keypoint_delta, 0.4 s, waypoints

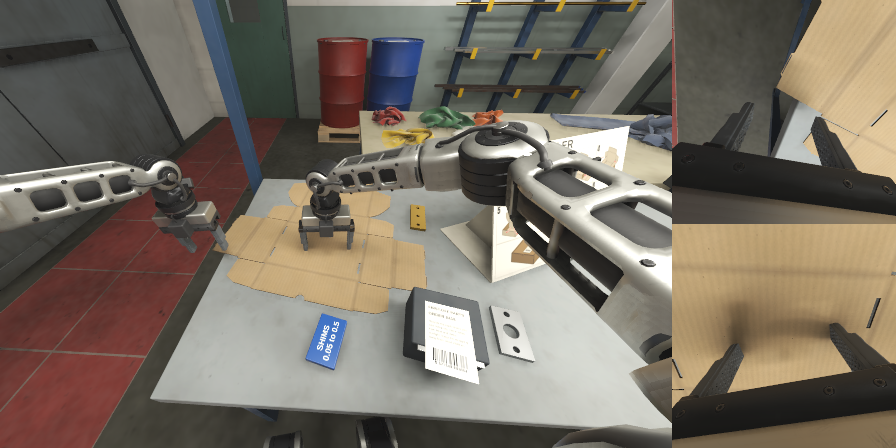R -23 458 396, 0 100 0, 100 0 3, 105. L -320 426 365, 5 100 1, 100 -5 5, 70. Base. Head -8 44. Camera 472, 0 69 72, 100 0 0

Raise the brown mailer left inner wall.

R498488471535500496467500501 L538501556444499551525491546 B500500500 E500500
